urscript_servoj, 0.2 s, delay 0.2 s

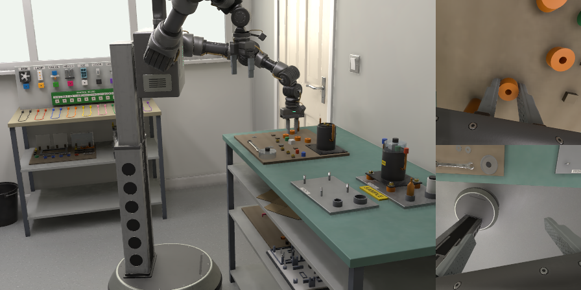R joints -28 139 49 130 -65 37 141, 390 -301 392, 0 0 -100, 50 -87 0, 110. L joints 84 5 -126 45 -58 20 61, 651 190 24, 0 0 -100, -97 -24 0, 28. Torso joints 829. Base. Camera 311 -2241 666, -1 96 -28, 100 0 -3
servoj([-0.4862, 2.4325, 0.8597, 2.2744, -1.1423, 0.6374, 2.4647]) # right
rq_move(0) # right
servoj([1.4719, 0.0914, -2.2021, 0.7904, -1.0201, 0.3557, 1.0713]) # left
rq_move(191) # left
set_torso([0.829])
set_base([0.000, 0.000, 0.0000])

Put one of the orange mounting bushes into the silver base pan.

servoj([-0.4853, 2.4324, 0.8604, 2.2761, -1.1420, 0.6376, 2.4665]) # right
servoj([1.5834, 0.1561, -2.1334, 0.9379, -1.1116, 0.3334, 1.1094]) # left
rq_move(197) # left
set_base([0.000, 0.000, -0.0001])
